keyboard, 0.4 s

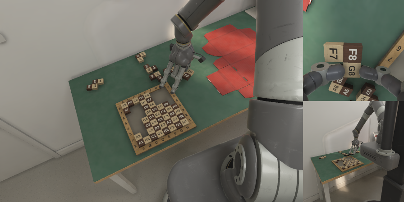R 65 710 619, -2 100 -1, -62 -2 -78, 22, tips 0 -26 158, 30 119 162, 0 19 160, -30 124 158. Base. Camera 775, -10 83 55, 99 12 0

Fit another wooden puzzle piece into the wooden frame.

> a61 r3 s30 i1 e14 x15
